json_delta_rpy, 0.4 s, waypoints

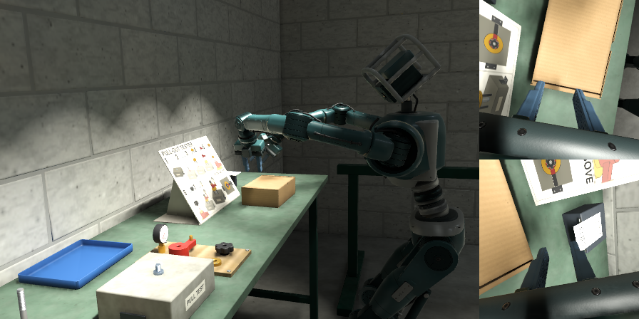R 657 -101 143, 63 3 -77, 77 4 63, 33. L 586 98 155, 1 -36 -93, -100 -2 -1, 44. Base. Camera -92 1714 509, 41 -90 -18, -91 -41 -4

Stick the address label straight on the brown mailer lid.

{"right": {"position": {"x": 60.2, "y": -36.6, "z": 14.0}, "rotation": {"roll": 0.4, "pitch": -7.1, "yaw": 1.2}}, "left": {"position": {"x": -4.5, "y": 0.2, "z": 2.0}, "rotation": {"roll": 0.1, "pitch": 0.5, "yaw": -0.2}, "grip": 0.43}, "base": {"forward": -0.2, "left": 0.1, "turn_left": 0.0}}
